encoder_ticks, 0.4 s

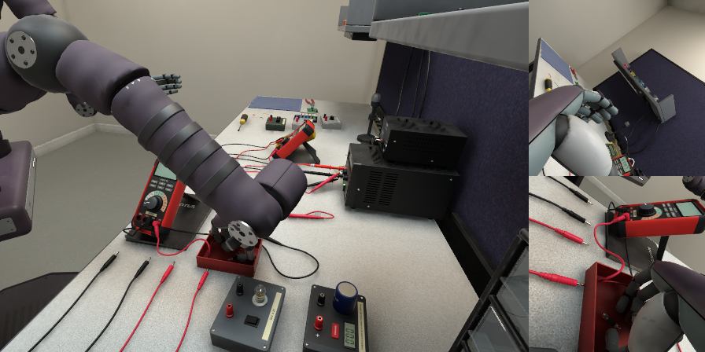R joints 26 52 -35 68 -147 -86 9, 539 -503 760, 12 4 -99, -31 95 0, 11, tips 16 22 122, 16 61 122, 7 35 79, -9 32 69, -22 31 62. L joints -52 46 -41 139 5 -87 99, 593 60 1030, 61 -78 12, -78 -62 -6, 114, tips 15 24 137, 21 -109 141, 4 -109 141, -13 -110 136, -28 -111 118. Torso joints 457. Camera 324 -910 1206, 51 72 -47, 83 -56 3
2340,2638,1650,2821,374,1068,2155,11,16,22,122,16,61,122,7,35,79,-9,32,69,-22,31,62,1457,2566,1585,3632,2105,1058,3180,114,15,24,137,21,-109,141,4,-109,141,-13,-110,136,-28,-111,118,457

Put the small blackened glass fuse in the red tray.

2330,2616,1644,2826,367,1053,2163,11,15,22,121,16,61,122,7,35,80,-9,32,69,-22,32,62,1458,2566,1585,3632,2105,1057,3180,114,15,24,137,21,-109,141,4,-109,141,-13,-110,136,-28,-111,118,457
